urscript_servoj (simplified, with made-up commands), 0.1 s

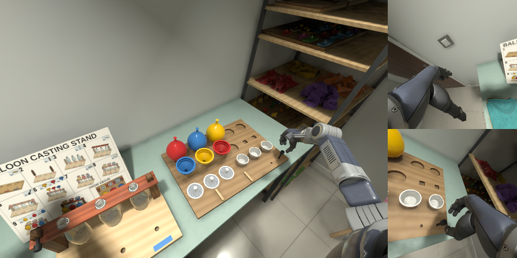R joints 63 55 -62 50 58 -50 -18, 577 -520 909, 0 0 -100, 99 -11 0, 32, tips 15 23 124, 24 70 125, 6 71 126, -10 40 66, -21 39 60. L joints 50 95 64 84 -54 -107 -68, 161 682 1245, 0 0 -100, -60 -80 0, 96, tips 15 12 123, 21 -106 124, 4 -106 125, -13 -107 122, -28 -104 102. Torso joints 683. Base. Camera 114 -11 1547, 71 -9 -70, -13 -99 0
right: servoj([1.1042, 0.9651, -1.0888, 0.8795, 1.0103, -0.8766, -0.3186])
right: rq_move(169)
right: set_thumb([0.015, 0.023, 0.124])
right: set_index([0.024, 0.070, 0.125])
right: set_middle([0.006, 0.071, 0.126])
right: set_ring([-0.010, 0.040, 0.066])
right: set_little([-0.021, 0.039, 0.060])
left: servoj([0.8759, 1.6585, 1.1164, 1.4651, -0.9450, -1.8663, -1.1878])
left: rq_move(0)
left: set_thumb([0.015, 0.012, 0.123])
left: set_index([0.021, -0.106, 0.124])
left: set_middle([0.004, -0.106, 0.125])
left: set_ring([-0.013, -0.107, 0.122])
left: set_little([-0.028, -0.104, 0.102])
set_torso([0.683])
set_base([0.000, 0.000, 0.0000])

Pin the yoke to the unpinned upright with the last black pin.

right: servoj([1.1034, 0.9620, -1.0991, 0.8708, 1.0164, -0.8614, -0.3235])
right: set_thumb([0.015, 0.024, 0.124])
right: set_little([-0.021, 0.039, 0.059])
set_base([0.000, 0.000, -0.0004])
